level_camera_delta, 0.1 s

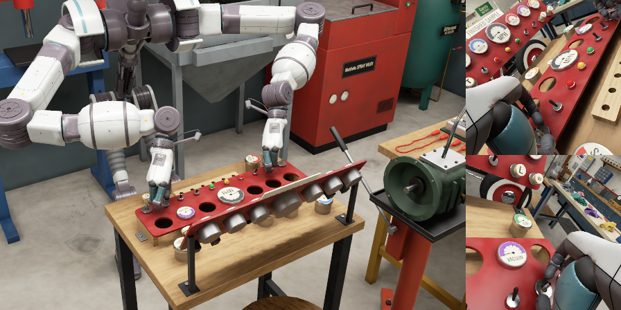R -187 934 1262, -2 100 -5, -21 -5 -98, 16, tips 24 33 133, 26 84 135, 8 54 92. L 145 933 1476, 0 100 -6, 3 6 100, 10, tips 32 -37 134, 26 -80 137, 9 -55 79. Base. Camera 1806, 1 51 86, 100 -3 0

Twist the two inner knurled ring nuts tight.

R500500500500500500499t500500500i500500500m500500500 L501500499500501500490t497491496i501510495m500500501 B500500500
